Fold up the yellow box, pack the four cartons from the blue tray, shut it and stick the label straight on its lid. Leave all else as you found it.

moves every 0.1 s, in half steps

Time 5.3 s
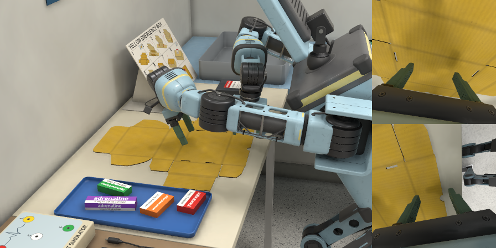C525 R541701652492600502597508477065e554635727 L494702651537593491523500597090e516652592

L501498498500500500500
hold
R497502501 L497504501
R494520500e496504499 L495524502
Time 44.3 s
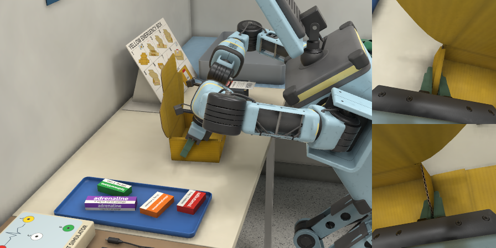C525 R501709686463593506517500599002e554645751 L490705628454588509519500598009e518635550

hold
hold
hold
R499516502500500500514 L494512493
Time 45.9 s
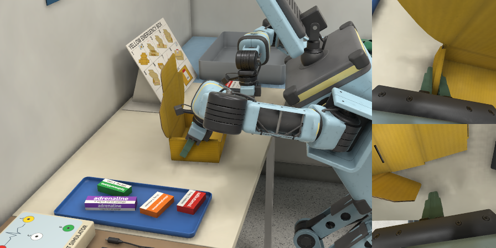C525 R549707697503599490519509598000e578647771 L490705628453588509519500598009e518635550

R485504414
R455502452
R440502500499500502500
R441500541500500506500
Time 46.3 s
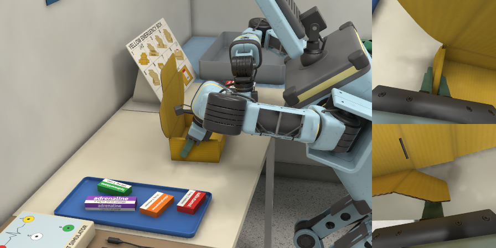C525 R544708685506599490519508598000e565645763 L490705628453588509519500598009e518635549

R445500558502500512500
R434502551502500516500e526502517
R421502531504500517500e502496501
R412500499503500514500e470496477
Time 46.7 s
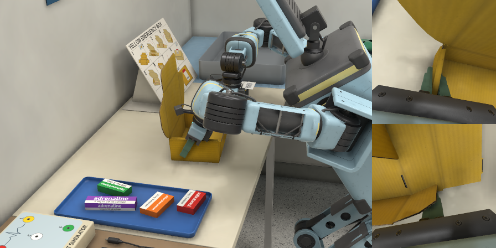C525 R530708695495600492518509598000e570646766 L490705628453588509519500598009e518634550

R413502470502500512500e450496463
R429502441e434494444
R454502421500500500500e433490437
R489502414499500491500
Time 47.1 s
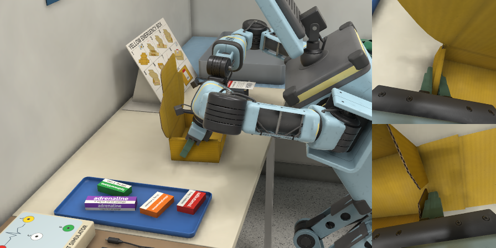C525 R517708686491599493518509598000e557645755 L490705628453588509519500598009e518635550

R515502418497500486500
R526502439496500488500
R525500465497500490500
R515502484
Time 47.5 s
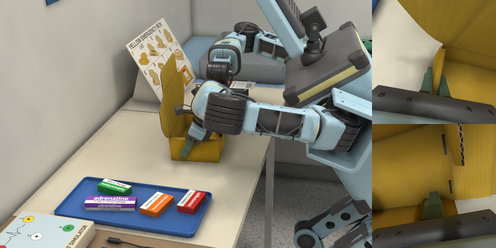C525 R521708670500600491518509598000e550645746 L490705628453588509519500598009e518635549

R499502502500500500500
R475502535501500509500
R459502570503500514510
R469500589502500512506
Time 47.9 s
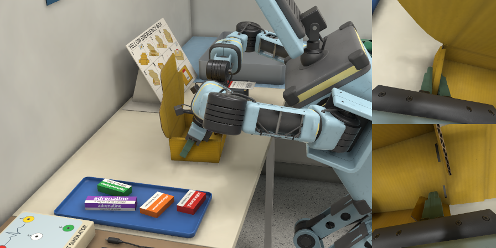C525 R517708677494600492518509598000e553645751 L490705628453588509519500598009e518635550

R486498595500500506519e561504563
R484496595499500497500e557500553
R475492591497500490526
R472490592498500488500
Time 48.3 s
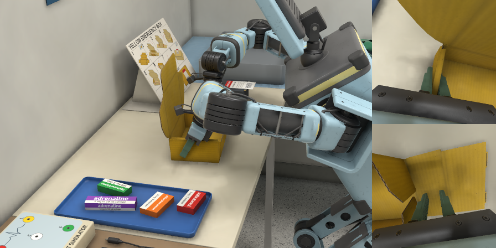C525 R514706698495599491518510598033e565646762 L490705628453588509519500598009e518635550

R476494594499500493527
R481498596
R485498591e541506527
R490500556e523498513
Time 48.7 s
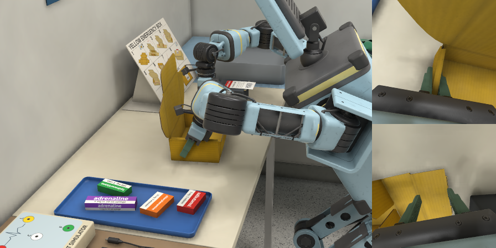C525 R510705716498599490518510598060e574649769 L490705628453588509519500598009e518635549

hold
hold
R496502499
hold
hold
